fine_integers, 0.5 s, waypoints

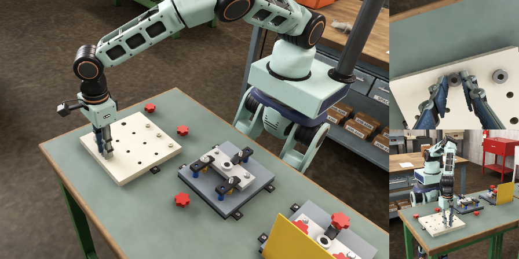R 628 -189 904, -1 0 -100, -2 -100 0, 24. Base. Camera 907 434 1543, -55 -53 -65, -73 68 7
62803,-18898,90427,31378,-308,-116,2437,0,0,0

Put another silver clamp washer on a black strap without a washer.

62157,-17754,93035,31379,-302,-109,0,-6,1,0
